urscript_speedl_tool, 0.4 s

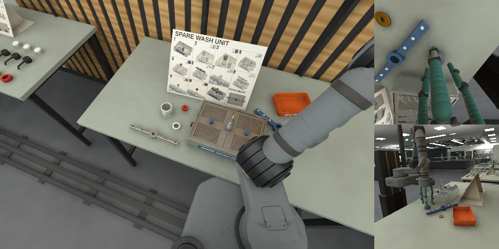R 413 716 282, 0 100 0, 63 0 -78, 66. Base. Camera 1580, 0 87 49, 100 0 0

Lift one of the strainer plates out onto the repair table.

speedl(in_tool([-0.064, -0.112, -0.178, 0.00, 0.00, 0.00]), a=5)
rq_move(123)
set_base([0.000, 0.000, 0.000])
